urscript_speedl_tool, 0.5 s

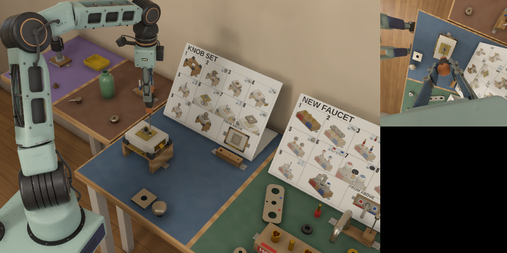R -125 866 1142, -2 100 -1, 6 1 100, 31. Base. Camera 1963, 1 66 75, 100 -1 0

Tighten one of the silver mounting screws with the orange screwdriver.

speedl(in_tool([-0.010, -0.002, 0.000, 0.00, 0.01, 2.24]), a=5)
rq_move(255)
set_base([0.000, 0.000, 0.000])
